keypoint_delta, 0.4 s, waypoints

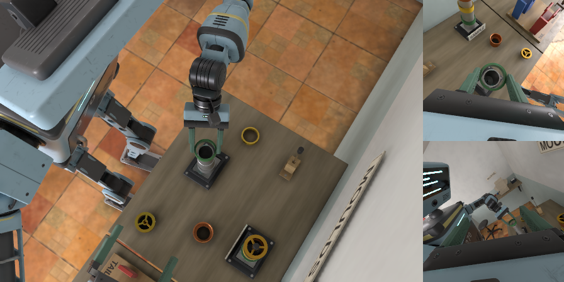R -131 827 69, 45 7 89, 79 43 -44, 110. L -27 1096 346, -5 77 -63, -100 -2 5, 58. Camera 1268, -1 95 32, 100 1 0

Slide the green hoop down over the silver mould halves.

R500500500 L499553501511500498492498499
